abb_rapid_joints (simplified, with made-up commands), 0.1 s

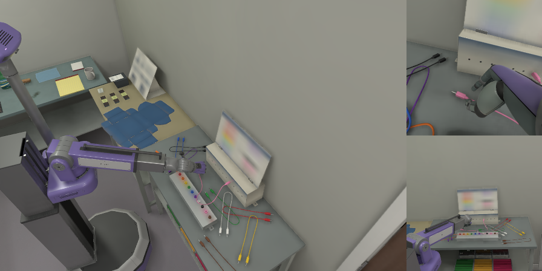R joints 16 76 123 36 -51 -23, 717 -72 47, -4 41 -91, 100 -3 -5, 8, tips 15 29 122, 15 67 123, 6 36 87, -9 31 78, -18 32 70. Torso joints 697. Base. Camera 440 -1114 1392, 21 68 -70, 95 -32 -3
MoveAbsJ [16.3,76.0,123.1,36.0,-50.8,-23.0], v10, fine, tool0;
g_MoveTo 8.1;
Set_thumb [14.9,28.6,121.9];
Set_index [15.3,67.0,122.8];
Set_middle [6.3,36.4,87.2];
Set_ring [-8.7,31.5,78.2];
Set_little [-17.9,32.1,69.8];
Set_torso [696.6];
Set_base [0.0,0.0,0.0];

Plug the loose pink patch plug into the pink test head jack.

MoveAbsJ [15.7,75.8,122.7,35.9,-50.3,-22.6], v30, fine, tool0;
g_MoveTo 7.7;
Set_thumb [15.0,28.3,121.7];
Set_index [15.3,66.9,122.9];
Set_middle [6.1,36.5,86.6];
Set_ring [-8.8,31.1,77.6];
Set_little [-17.6,32.4,70.6];
Set_base [0.2,0.1,0.0];
